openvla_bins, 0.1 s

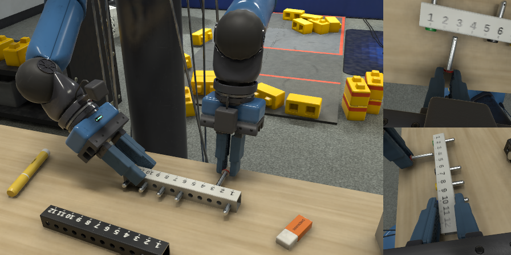R -84 71 659, 74 67 4, -40 49 -78, 25. L 64 66 680, -4 93 37, -92 -18 36, 13. Camera 427, -3 -86 -52

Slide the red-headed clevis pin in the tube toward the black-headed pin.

128 128 128 128 128 128 0 124 127 129 128 128 128 0
